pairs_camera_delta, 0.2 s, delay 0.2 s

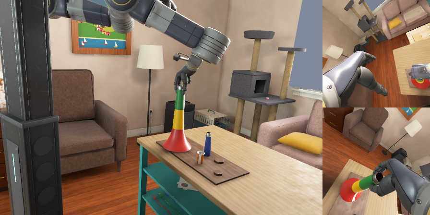R 97 -80 1168, -7 96 26, -41 -26 87, 31, tips 17 23 124, 24 69 125, 6 68 125, -10 43 56, -22 42 51. L 39 -415 1180, -6 97 25, -60 16 -78, 96, tips 15 12 123, 21 -106 124, 4 -106 125, -13 -107 122, -28 -104 102. Camera 1272, 6 -97 -25

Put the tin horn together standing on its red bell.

R: position x=-1 y=+6 z=+2 rotation rx=+0.3 ry=-0.3 rz=+0.8 grip=-2 thumb thumb_x=+0 thumb_y=-1 thumb_z=+0 index index_x=+0 index_y=+1 index_z=+0 middle middle_x=+0 middle_y=+2 middle_z=+0 ring ring_x=+0 ring_y=+0 ring_z=+0 little little_x=+1 little_y=+0 little_z=+0 | L: position x=+0 y=+0 z=+0 rotation rx=+0.0 ry=+0.0 rz=+0.0
